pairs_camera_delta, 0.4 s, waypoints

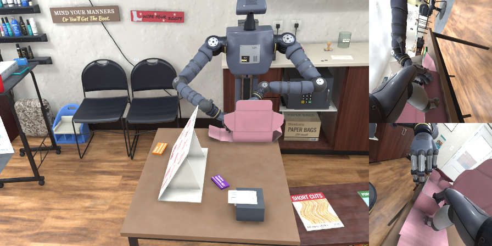R 276 41 1920, 30 84 44, 95 -22 -23, 22, tips 15 28 124, 24 65 125, 6 65 125, -10 40 66, -21 39 60. L 366 -20 1966, -1 99 -15, 99 3 10, 48, tips 15 -16 124, 24 -79 125, 6 -78 125, -10 -40 66, -21 -39 60. Base. Camera 1828, -6 -87 -49

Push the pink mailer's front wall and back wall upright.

R: position x=+0 y=+2 z=+0 rotation rx=+0.3 ry=+0.0 rz=+0.0 grip=+2 thumb thumb_x=+0 thumb_y=-2 thumb_z=+0 index index_x=+0 index_y=+0 index_z=+0 middle middle_x=+0 middle_y=+0 middle_z=+0 ring ring_x=+0 ring_y=+0 ring_z=+0 little little_x=-1 little_y=+0 little_z=+0 | L: position x=-1 y=+3 z=-6 grip=-1 thumb thumb_x=+0 thumb_y=+0 thumb_z=+1 index index_x=+0 index_y=+0 index_z=+0 middle middle_x=+0 middle_y=-1 middle_z=+1 ring ring_x=+0 ring_y=+0 ring_z=-1 little little_x=+1 little_y=+0 little_z=-1 | base forward=+0 left=+0 turn_left=+0.0
